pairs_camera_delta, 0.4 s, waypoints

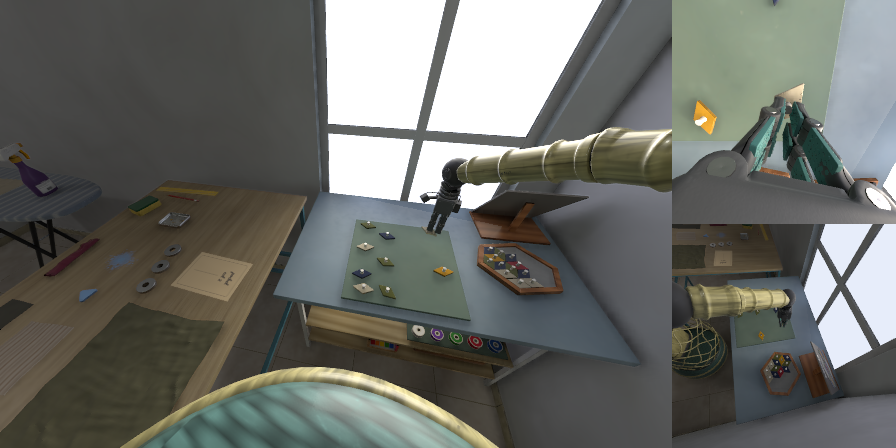R 376 10 858, 0 74 67, 46 -60 66, 10. Camera 669, 0 -75 -67

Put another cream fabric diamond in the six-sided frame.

position x=+150 y=+24 z=-39 rotation rx=-0.2 ry=-7.1 rz=-5.9 grip=-10
